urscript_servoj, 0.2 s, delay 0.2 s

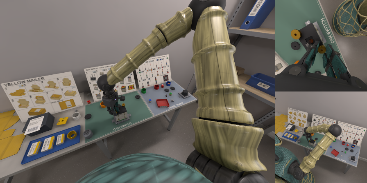R joints 132 24 50 128 -67 -54 34, 532 -19 131, -1 0 -100, -75 67 1, 23. Torso joints 540. Base. Camera 128 -31 636, 70 -27 -66, -36 -93 0
servoj([2.2968, 0.4172, 0.8725, 2.2292, -1.1646, -0.9441, 0.5963])
rq_move(203)
set_torso([0.540])
set_base([0.000, 0.000, 0.0000])

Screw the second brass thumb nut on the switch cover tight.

servoj([2.3644, 0.3713, 0.7901, 2.2246, -1.0948, -0.8604, 1.1062])
rq_move(214)
set_torso([0.541])
